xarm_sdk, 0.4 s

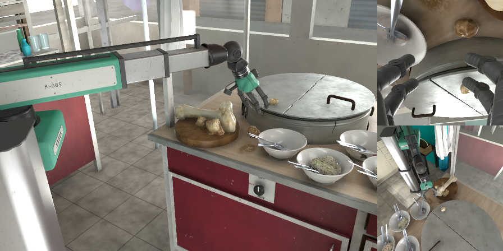R 254 -810 170, 11 -43 -90, 97 24 0, 62, tips 18 -39 147, 18 39 147, -18 39 147, -18 -39 146. Camera -937 -371 707, 89 -13 -44, -16 -99 -4
arm.set_servo_cartesian([254.2, -810.1, 170.4, -180.0, 26.4, 103.9])
arm.set_gripper_position(418)
arm.move_thumb(18.4, -39.3, 146.8)
arm.move_index(18.4, 38.8, 146.8)
arm.move_middle(-18.4, 38.8, 146.8)
arm.move_ring(-18.4, -38.9, 146.2)

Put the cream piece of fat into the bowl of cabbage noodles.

arm.set_servo_cartesian([317.0, -866.3, 171.7, -180.4, 27.0, 107.1])
arm.set_gripper_position(421)
arm.move_thumb(18.4, -39.5, 146.8)
arm.move_index(18.4, 39.0, 146.2)
arm.move_middle(-18.4, 39.0, 146.2)
arm.move_ring(-18.4, -39.2, 146.2)
